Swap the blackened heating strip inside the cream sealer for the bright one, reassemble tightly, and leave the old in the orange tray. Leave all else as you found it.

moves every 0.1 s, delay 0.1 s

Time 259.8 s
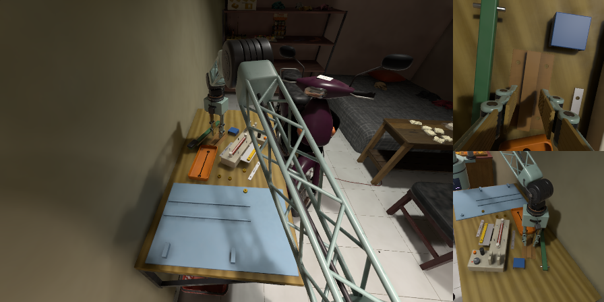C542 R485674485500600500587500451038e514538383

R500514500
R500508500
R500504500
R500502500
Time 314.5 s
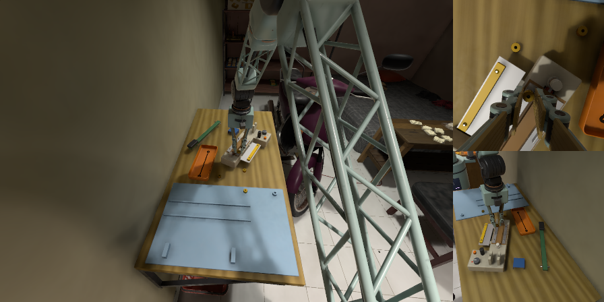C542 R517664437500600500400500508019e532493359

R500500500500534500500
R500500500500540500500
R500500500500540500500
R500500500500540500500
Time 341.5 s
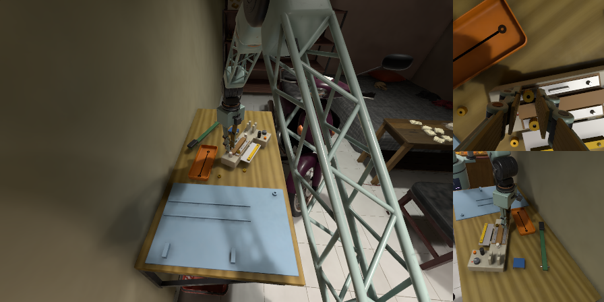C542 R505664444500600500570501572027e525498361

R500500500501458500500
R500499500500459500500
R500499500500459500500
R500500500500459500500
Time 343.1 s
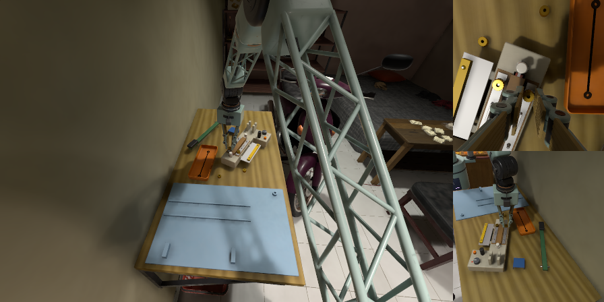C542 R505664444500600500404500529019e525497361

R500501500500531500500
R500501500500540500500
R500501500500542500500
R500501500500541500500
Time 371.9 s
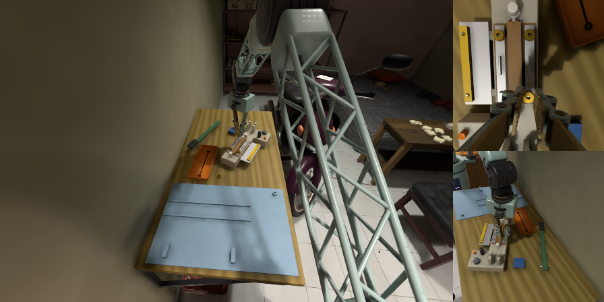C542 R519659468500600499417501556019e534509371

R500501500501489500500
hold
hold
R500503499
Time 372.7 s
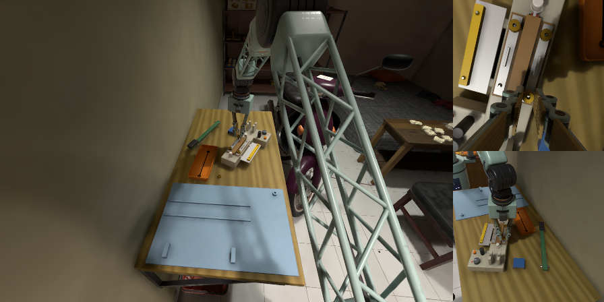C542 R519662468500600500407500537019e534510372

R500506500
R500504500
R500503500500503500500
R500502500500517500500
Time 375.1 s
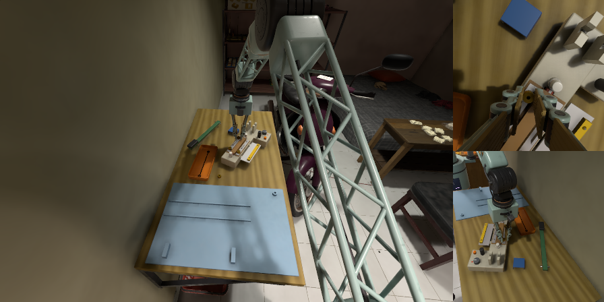C542 R519664468500600500599500487019e534511373

R501501499500542501500
R501501499500542501500
R500501499500541500500
R500501499500541500500
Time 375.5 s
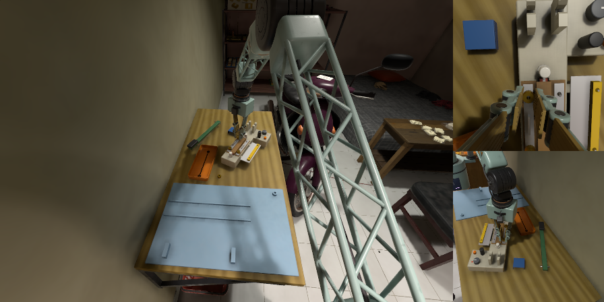C542 R519664468500600500573500431019e534511373

R500501499500542500500
R500501499500542500500
R500501499500542500500
R500501499500541501500
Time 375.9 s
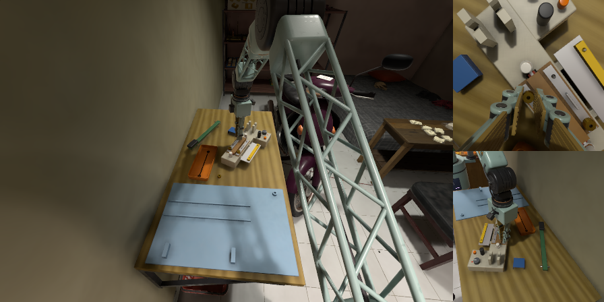C542 R519664468500600500519500402019e534511373

R500501500500541501500
R500501500500542500500
R500501500499542500500
R500501500500541500500
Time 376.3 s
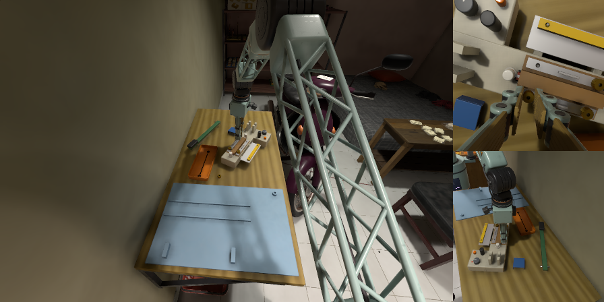C542 R519664468500600500458500409019e534511373

R500501500500533500510
R500501500500518500507
R500501500
hold
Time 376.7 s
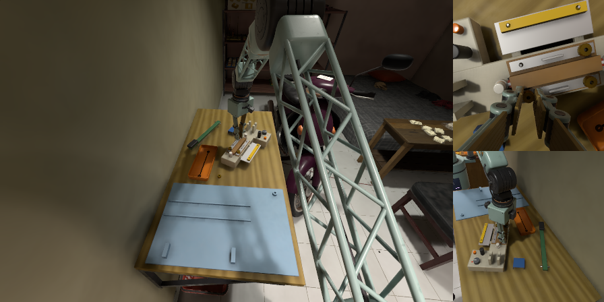C542 R519664468500600500422500438020e534511373

hold
hold
R500500500500492500500
R500500500500475500500
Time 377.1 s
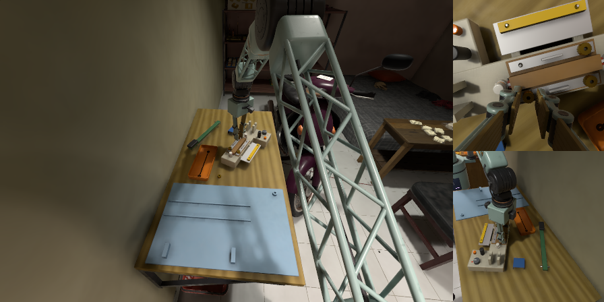C542 R519665468500600500422500437026e534511373

R500500500500463500500
R500500500500459500500
R500500500500458500500
R500500500500458500500
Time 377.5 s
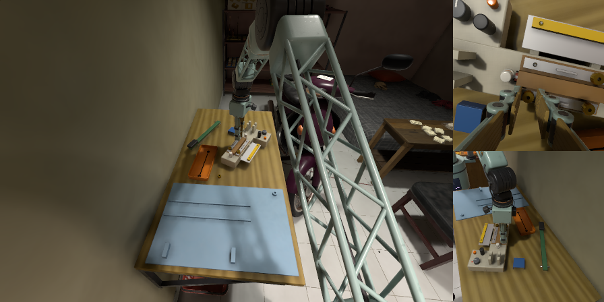C542 R519665468500600500465500406026e534511373

R500500500500458500500
R500500500500459500500
R500500500500459500500
R500499500500458500500
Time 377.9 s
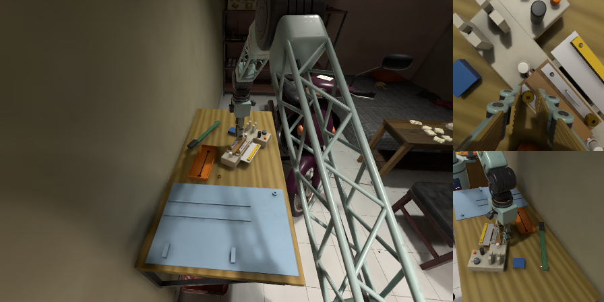C542 R519665468500600500526500404026e534511373

R500499500500458500500
R500500500500459500500
R500500500500459500500
R500500500500458500500
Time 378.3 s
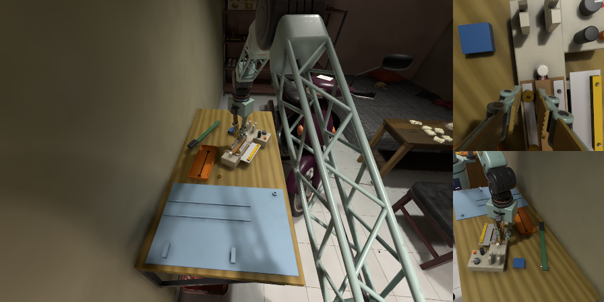C542 R519664468500600500578500437026e534511373

R500500500500458500500
R500500500500459500500
R500500500500459500500
R500500500500458500500
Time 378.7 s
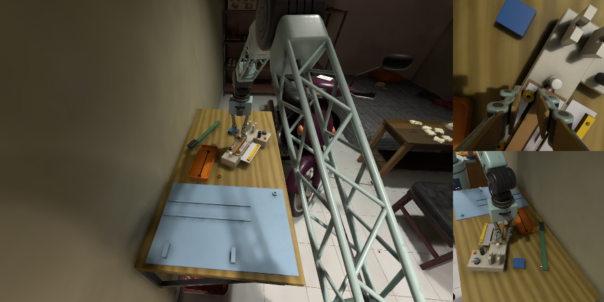C542 R519664468500600500600500494026e534511373

R500500500500458499500
R500500500500459499500
R500500500500459500500
R500500501500459500500
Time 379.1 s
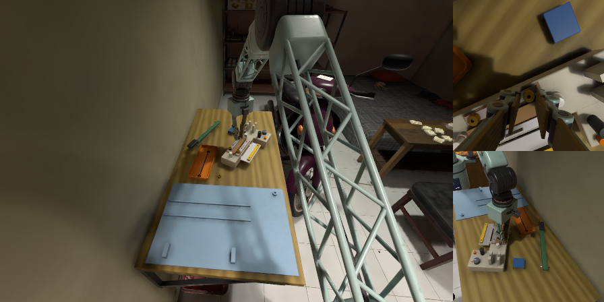C542 R519664468500600500584500554026e534511373

R500500500500458500500
R500500500500458500500
R500500500500459500500
R500500500500459500500
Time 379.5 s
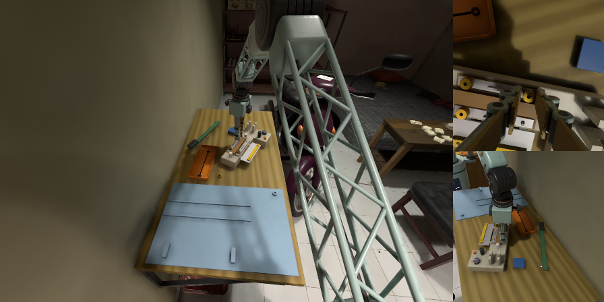C542 R519664468500600500537500593026e534511373

R500500500500458500500
R500500500500458500500
R500500500500459500500
R500499500500459500500
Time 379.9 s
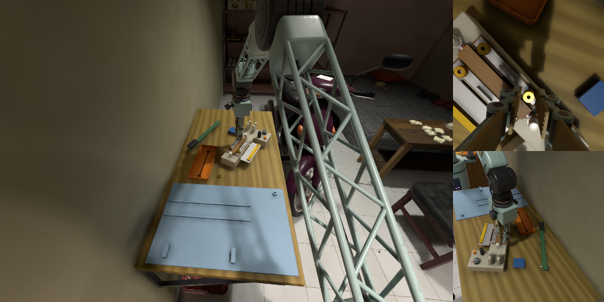C542 R519664468500600500475500597026e534511373

R500499500500459500500
R500500500500459500500
R500500500500458500500
R500500500500460500485
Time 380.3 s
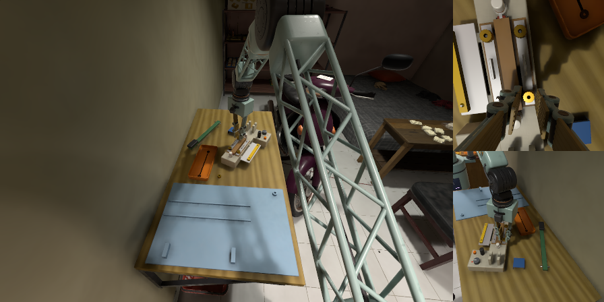C542 R519664468500600500424500565026e534511373

R500500500500473500500
R500500500500489500500
hold
hold
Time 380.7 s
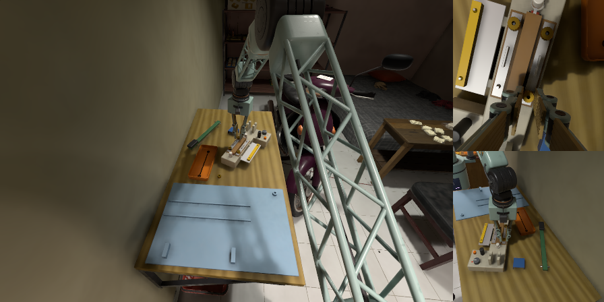C542 R519664468500600500407500536020e534511373

hold
R500500500500517500500
R500500500500535500500
R500500500500542500500
R500500500500541500500
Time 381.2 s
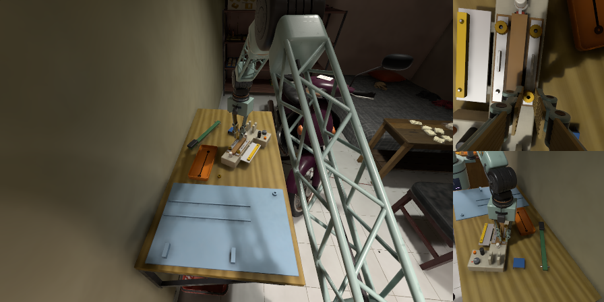C542 R519664468500600500419500559020e534511373

R500500500500541500500
R500500500500542500500
R500500500500542500500
R500500500500541500500
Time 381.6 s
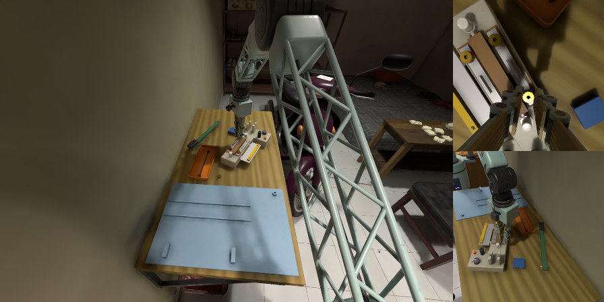C542 R519664468500600500469500595020e534511373

R500500500500541500500
R501500500500542500500
R501500500500542500500
R500500500500542500500
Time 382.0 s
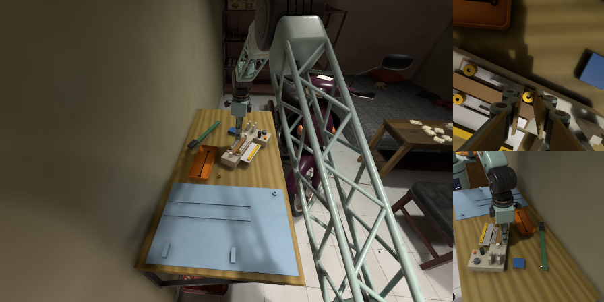C542 R519664468500600500530500595020e534511373

R500500500500541500500
R500500500501541500500
R500500500501541500500
R500500500500542500500
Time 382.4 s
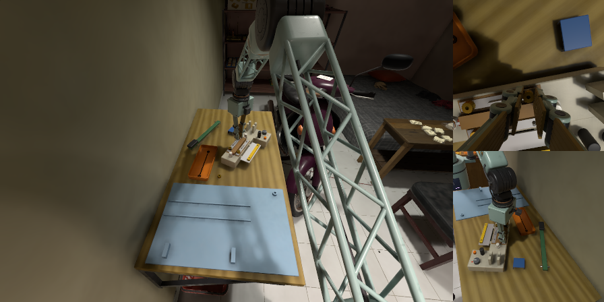C542 R519664468500600500580500560020e534511373

R500500500499542500500
R500500500500542500500
R500500499500541500500
R500500500500541500500
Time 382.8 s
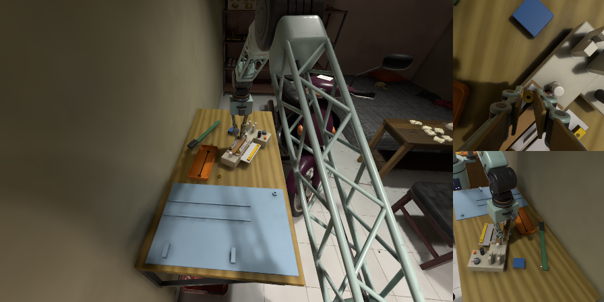C542 R519664468500600500600500502020e534511373

R500500500499542500500
R500500500500542500500
R500500499500542500500
R500500500500541500500
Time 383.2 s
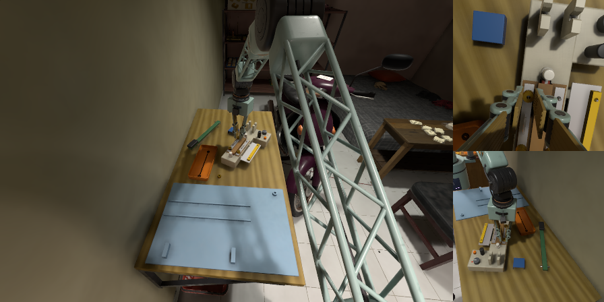C542 R519664468500600500582500443020e534511373

R500500500500541500500
R500500500500542500500
R500500500500542500500
R500500500500541501500
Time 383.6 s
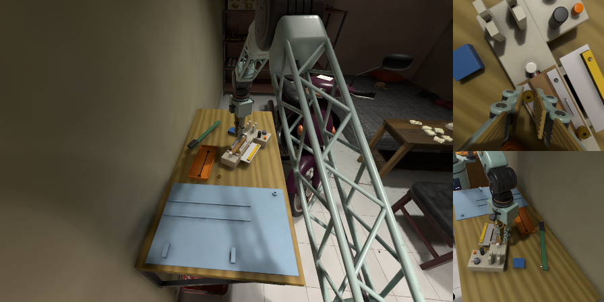C542 R519664468500600500534500406020e534511373

R500500500500541500500
R500500500500542500500
R500500500500542500500
R500500500500541500500
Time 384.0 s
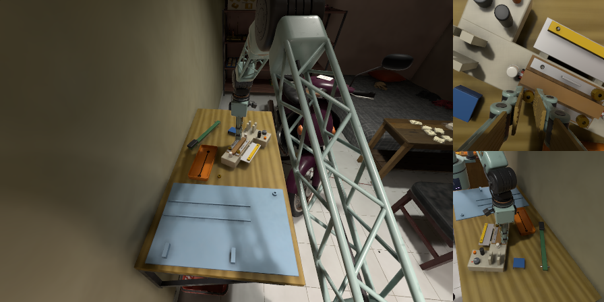C542 R519664468500600500472500404019e534511373

R500500500500541500500
R500500500500534500510
R500500500500518500507
hold
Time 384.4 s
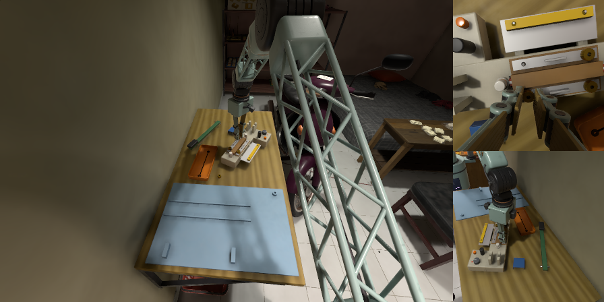C542 R519664468500600500424500435019e534511373

hold
R500500500500492500500
R500500500500476500500
R500500500500463500500
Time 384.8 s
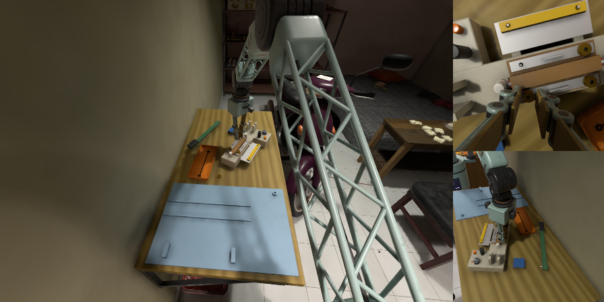C542 R519664468500600500424500435027e534511373

R500500500500458500500
R500500500500458500500
R500500500500458500500
R500500500500458501500
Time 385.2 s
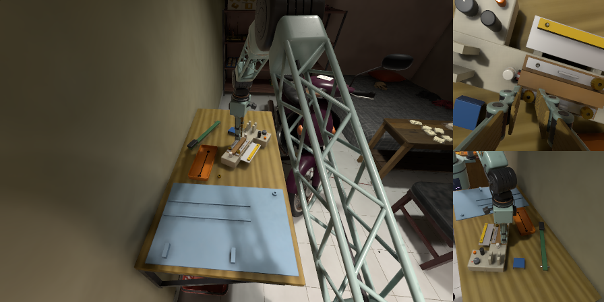C542 R519664468500600500473500404027e534511373

R500500500500458501500
R500500500500459500500
R500500500500459500500
R500500500500458500500
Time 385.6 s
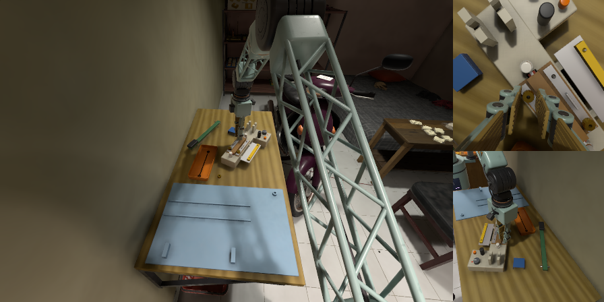C542 R519664468500600500534500406027e534511373

R500500500500458500500
R500500500500459500500
R500500500500459500500
R500500500500458500500
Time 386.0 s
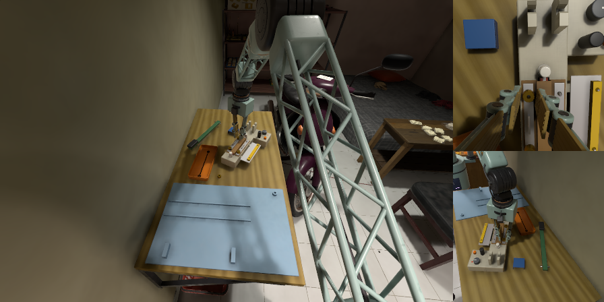C542 R519664468500600500583500444027e534511373

R500500500500458500500
R500500500500459500500
R500500500500459500500
R500500500500458500500
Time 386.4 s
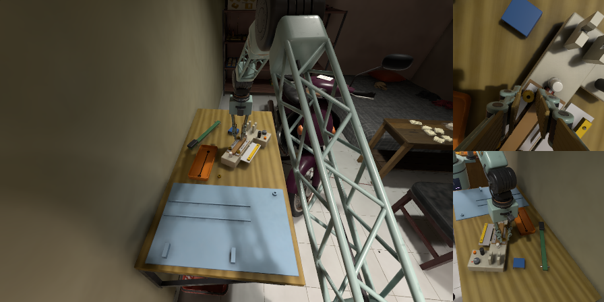C542 R519664468500600500600500502027e534511373

R500500500500458500500
R500500500500459500500
R500500500501459500500
R500500500501458500500
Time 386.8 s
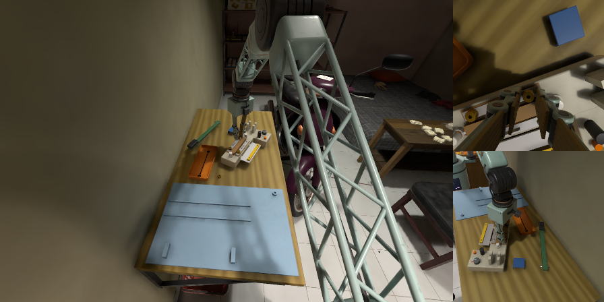C542 R519664468500600500580500560027e534511373

R500500500500458500500
R500500500500458500500
R500500500500459500500
R500499500500459500500
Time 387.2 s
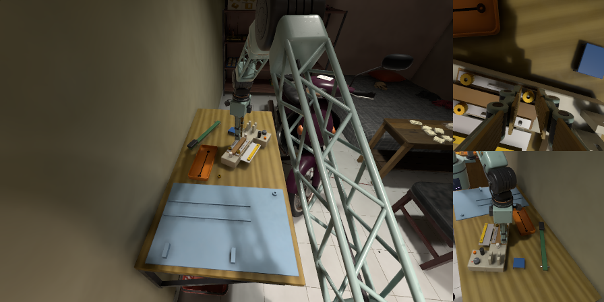C542 R519664468500600500529500596027e534511373

R500500500500459500500
R500500500500459500500
R500500500500458500500
R500500500500458500500
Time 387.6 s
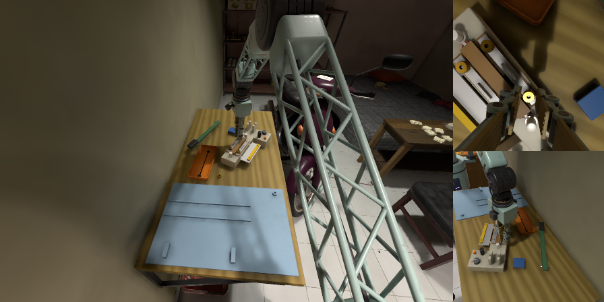C542 R519664468500600500469500595027e534511373

R500500500500459500500
R500500500500459500500
R500500500500459500484
R500500500500472500500
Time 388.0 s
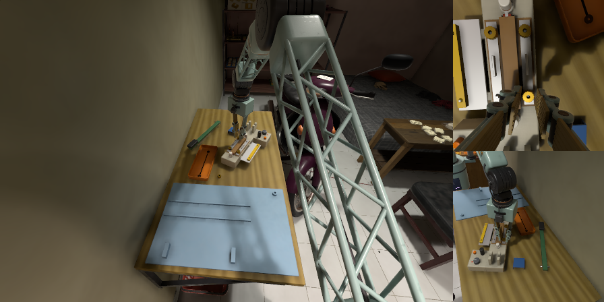C542 R519664468500600500419500559027e534511373

R500500500500489500500
hold
hold
hold
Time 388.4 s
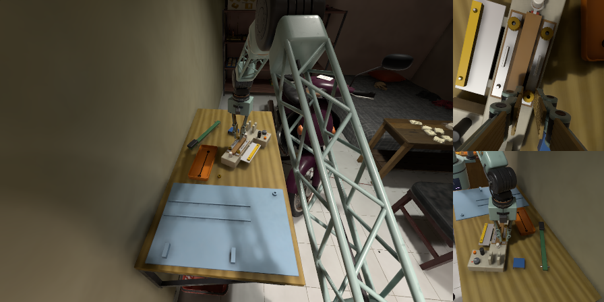C542 R519664468500600500407500536020e534511373

R500500500500501500500
R500500500500514500500
R500500500500531500500
R500501500500540500500
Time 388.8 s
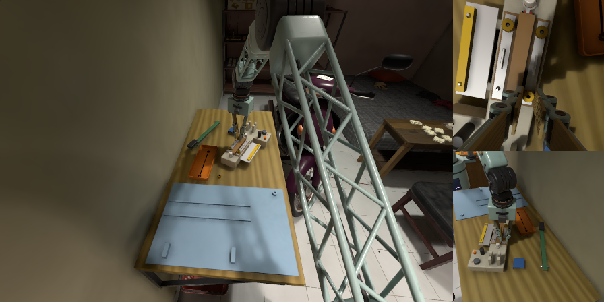C542 R519664468500600500413500550020e534511373

R500501500500541500500
R500500500500541500500
R500500500500542500500
R500500500500542500500
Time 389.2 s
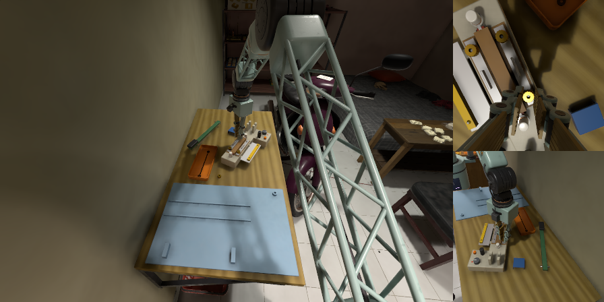C542 R519664468500600500458500591020e534511373

R500500500500541500500
R500500500500541500500
R500501500500541500500
R500501500500542500500
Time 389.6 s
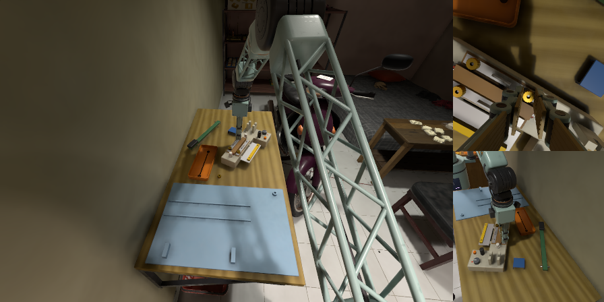C542 R519664468500600500519500598020e534511373

R500501500500542500500
R500500500500541500500
R500500500500541500500
R500500500500542500500
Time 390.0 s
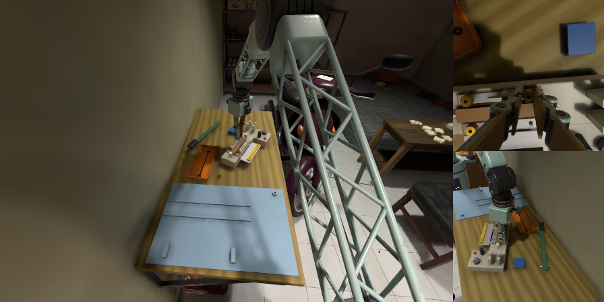C542 R519664468500600500573500569020e534511373

R500500500500542500500
R500500500500542500500
R500500500500541500500
R500500500500541500500
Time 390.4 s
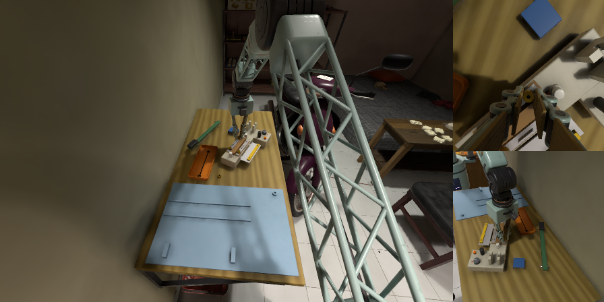C542 R519664468500600500599500513020e534511373

R500500500500542500500
R500500500500542500500
R500500500500541500500
R500500500500541500500
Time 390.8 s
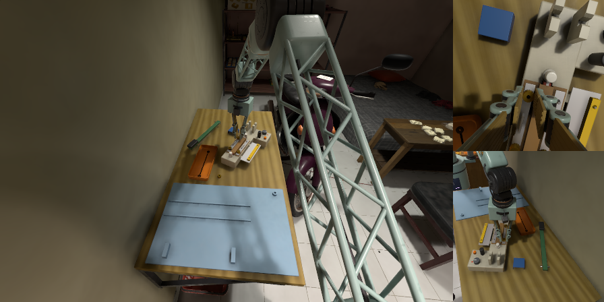C542 R519664468500600500588500453020e534511373

R500500500500542500500
R500500500500542500500
R500500500500541500500
R500500500500542500500
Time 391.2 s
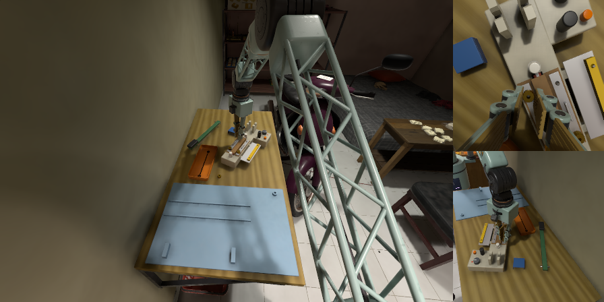C542 R519664468500600500544500410020e534511373

R500500500500542501500
R500500500500542501500
R500500500500541500500
R500500500500541500500
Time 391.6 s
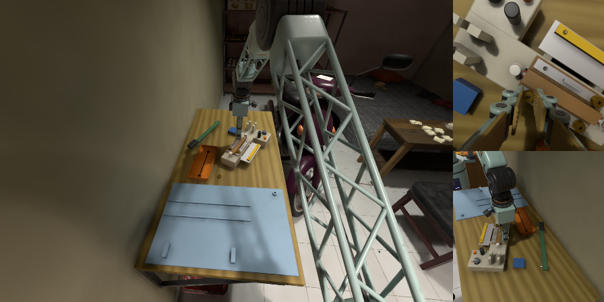C542 R519664468500600500483500401020e534511373

R500500500500542500500
R500500500500542500500
R500500500500536500510
R500500500500521500507
